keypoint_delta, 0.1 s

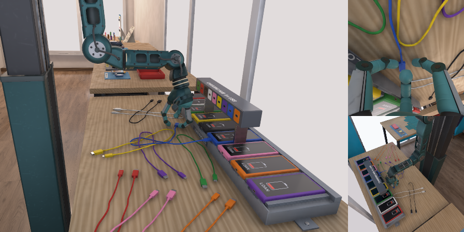R 21 398 959, -15 97 21, -71 -25 66, 32, tips 0 -27 142, 21 12 152, 19 -11 99. Base. Camera 412, 2 36 93, 100 -4 0

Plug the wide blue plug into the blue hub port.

R506501500493500504500500498t500500500i497499500m500500500 B500500500
